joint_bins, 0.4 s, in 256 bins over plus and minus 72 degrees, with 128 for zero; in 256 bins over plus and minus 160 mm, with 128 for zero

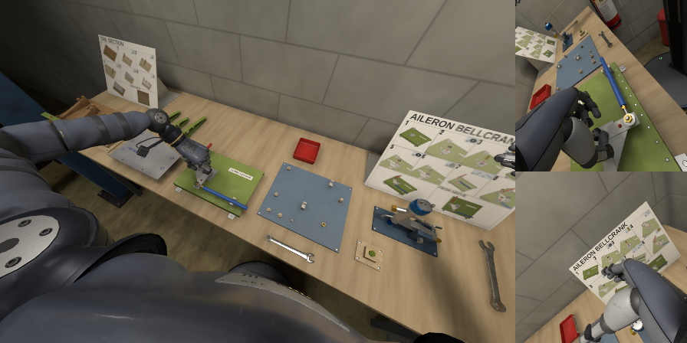R joints -10 58 44 131 -110 76 -81, 462 -384 358, 58 69 -43, 63 -72 -29, 96, tips 15 -12 123, 21 106 124, 4 106 125, -13 107 122, -28 104 102. L joints 71 76 -93 99 121 -62 -87, 410 333 72, 0 0 -100, 10 100 0, 13, tips 18 -27 106, 18 -67 108, 6 -44 74, -10 -40 66, -22 -39 59. Torso joints 761. Base. Head 17 56. Camera 119 20 613, 54 16 -83, 29 -96 0

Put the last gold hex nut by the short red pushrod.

128 128 127 128 128 128 128 255 128 128 128 128 128 128 128 128 128 128 128 128 128 128 128 128 127 128 127 128 128 128 35 128 128 128 128 128 128 128 128 128 128 128 128 128 128 128 128 128 128 128 128 128
